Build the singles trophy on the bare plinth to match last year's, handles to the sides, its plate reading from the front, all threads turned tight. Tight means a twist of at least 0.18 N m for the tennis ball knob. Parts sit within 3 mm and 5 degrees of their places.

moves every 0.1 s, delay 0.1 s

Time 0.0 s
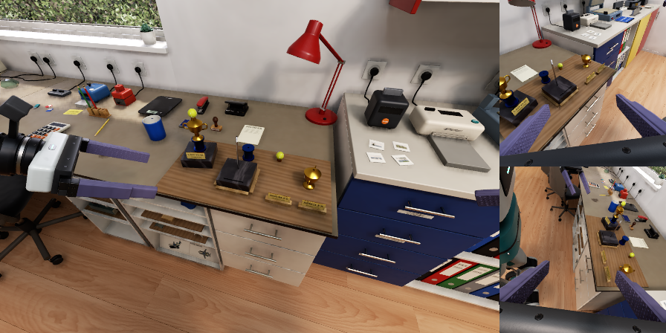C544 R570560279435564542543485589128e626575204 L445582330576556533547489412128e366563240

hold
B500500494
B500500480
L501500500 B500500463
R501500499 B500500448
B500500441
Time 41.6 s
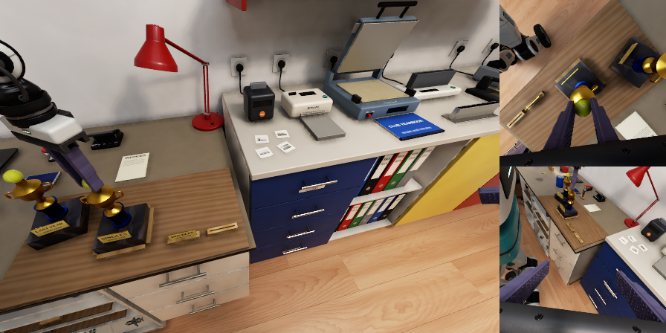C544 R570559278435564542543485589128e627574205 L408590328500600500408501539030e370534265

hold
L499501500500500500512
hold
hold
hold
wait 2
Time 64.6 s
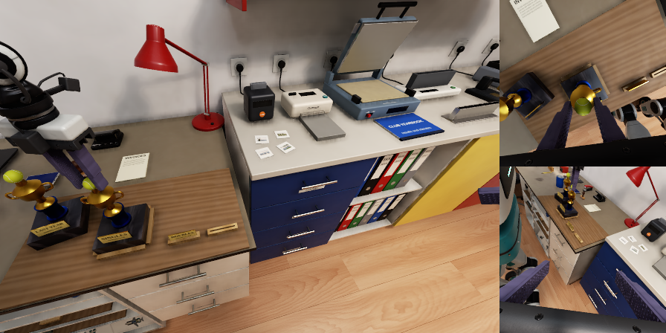C544 R570559278435564542543485589128e627574204 L408591329500600500599500512042e370534265

L500500500500446500500
L500501500500446500500e500496499
L500500500500445500500
L500499500500445500500
L500500500500446500500
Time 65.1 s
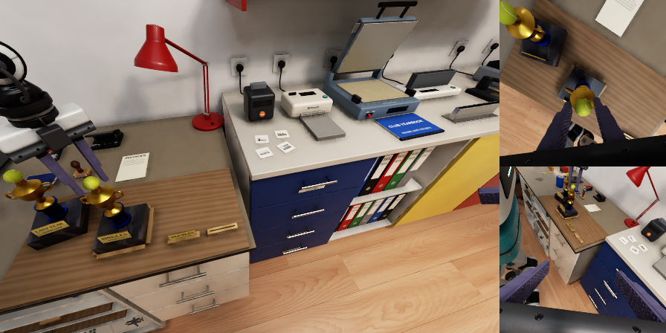C544 R570559278435564542543485589128e627574205 L408591329500600500541500591042e370534265

L500500500500446500500
L500500500500449500500
L500500500500468500500
hold
hold
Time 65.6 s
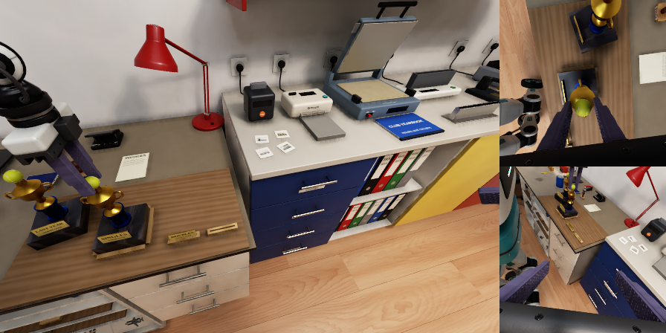C544 R570559278435564542543485589128e627574205 L408591329500600500473500596042e370534265

L500500500500500500460
L500500500500500500460
L500500500500500500460
L500500500499500500469
L500500500500504500500
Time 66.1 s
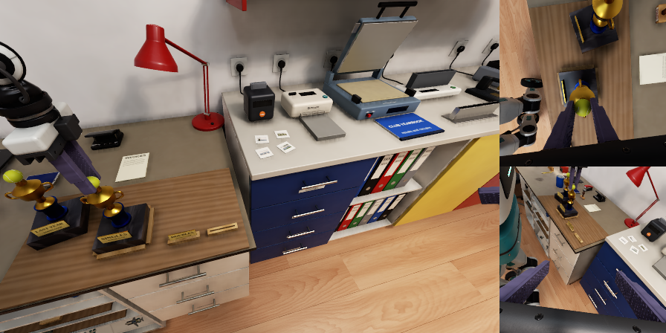C544 R570559278435564542543485589128e627574205 L408591329500600500473500596030e370534265

L500500500500523500500
L500500500500544500500e500499500
L500500500500553500500
L500500500500554500500
L500500499500555500500
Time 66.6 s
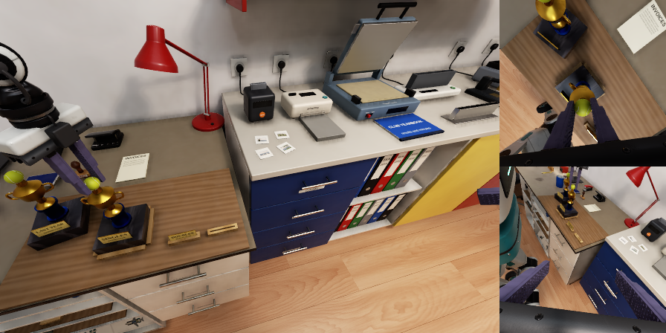C544 R570559278435564542543485589128e627574204 L408591329500600500546500589030e370535265

L500500499500555500500e501498501
L500500499500554500500
L500500499500554500500
L500500499500555500500
L500500499500555500500
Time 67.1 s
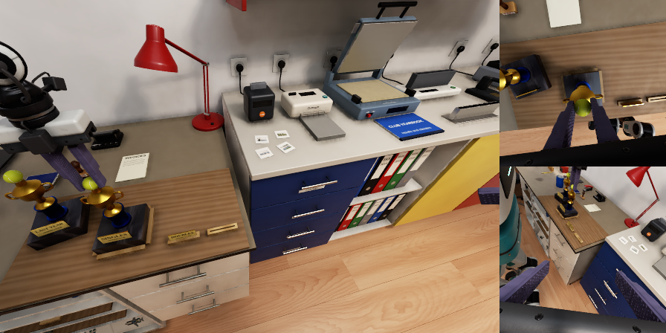C544 R570559278435564542543485589128e627574204 L408591329500600500600500506030e370534265

L500500499500555500500
L499500499500555500500e500497499
L499500499500554500500
L499501499500554500500
L499500499500555500500
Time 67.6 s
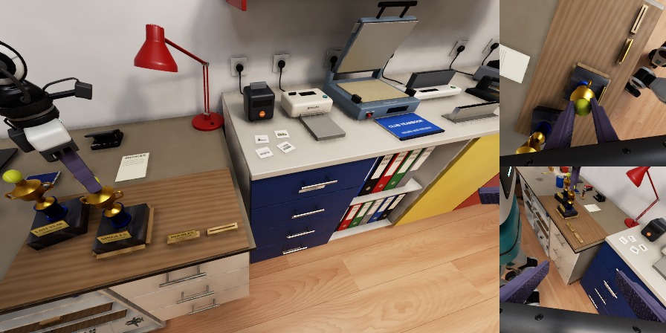C544 R570559278435564542543485589128e627574205 L408591329500600500556500417030e370534265

L499500499500555500500
L499500499500554500500
L499500499500554500500
L499501500500554500500e500499500
L499501500500555500500
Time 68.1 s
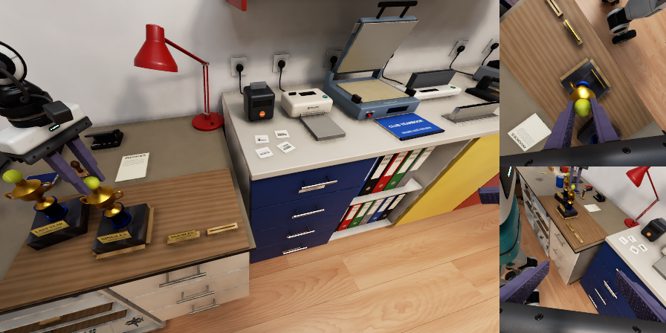C544 R570559278435564542543485589128e627574204 L408591329501600500457500410030e370535265

L499500500500555500500
L499500500501554500500
L499500500501554500500
L499500500500555500500e500497499
L499501500500556500500
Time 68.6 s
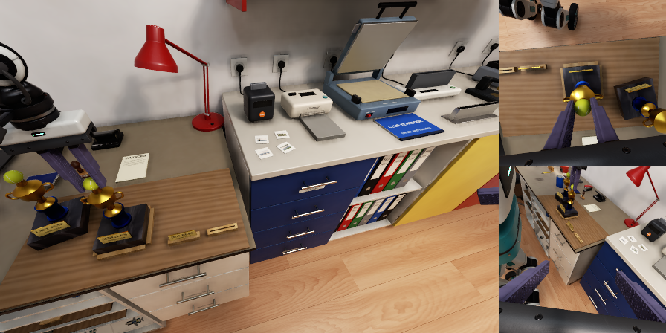C544 R570559278435564542543485589128e627574204 L408591329500600500401500490031e370535265

L500501500500552500500
L500500499500533501500
L499500500500513501500
hold
hold
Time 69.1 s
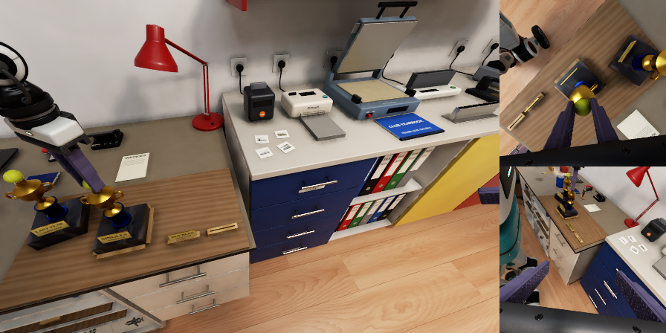C544 R570559278435564542543485589128e627574205 L408591329500600500408500538030e370535265

L500500500500501500524
hold
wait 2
L500500500
hold
L500498500
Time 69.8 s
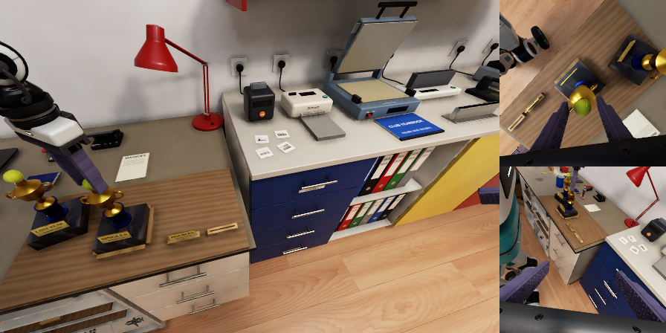C544 R570559278435564542543485589128e627574205 L408591329500600500408500539054e370535265

L500487500500496500500
L501476499501492499500
L504475492505489498500
L506480485509488498500
L506487482511487498500
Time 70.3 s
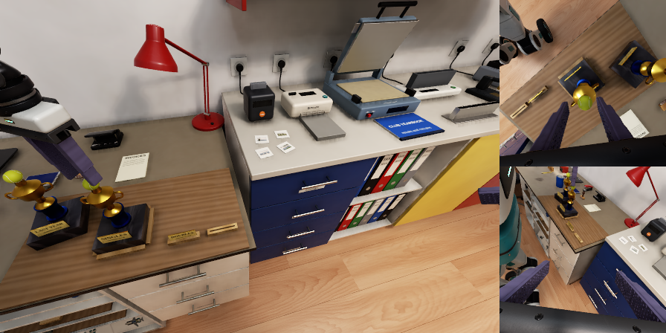C544 R570559278435564542543485589128e627574204 L410581325501600508403500524054e368534260

L507492480512487497500
L508495479512487497500
L508497479511488498500
L507498480509489499500
L506499481507491500500
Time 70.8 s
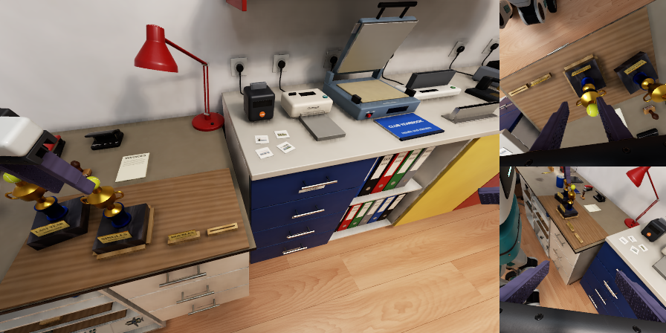C544 R570559278435564542543485589128e627574205 L414578314500596530400500501054e363537244

L504500488504495500500
hold
hold
hold
hold
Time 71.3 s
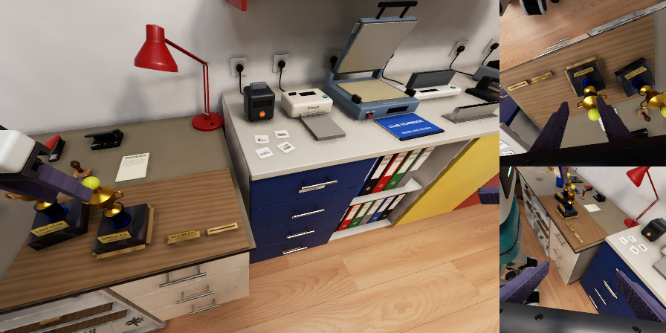C544 R570559278435564542543485589128e627574205 L415578311499594533400500496054e362537241

hold
hold
hold
hold
hold
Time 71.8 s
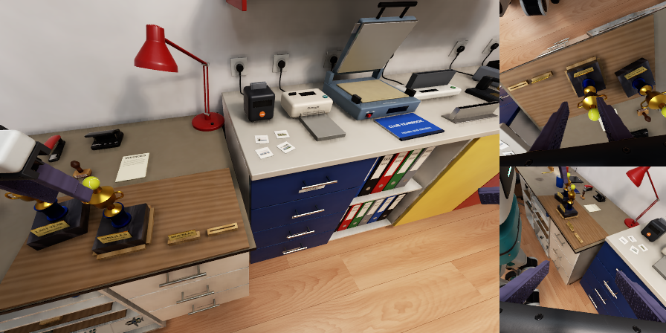C544 R570559278435564542543485589128e627574205 L415578311499594533400500496054e362537241

hold
hold
hold
hold
hold
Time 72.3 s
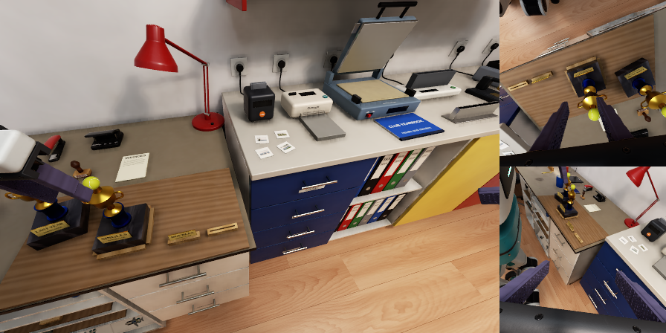C544 R570559278435564542543485589128e627574205 L415578311499594533400500496054e362537241

done
